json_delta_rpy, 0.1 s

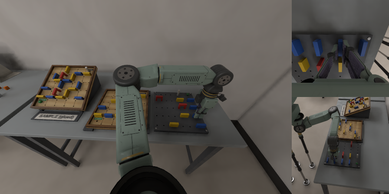R 612 -269 45, 0 -1 -100, -100 0 0, 11. Base. Camera 239 5 495, 74 4 -67, 6 -100 0

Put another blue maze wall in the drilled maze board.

{"arm": {"position": {"x": 0.0, "y": 0.0, "z": 6.0}, "grip": 0.00}}
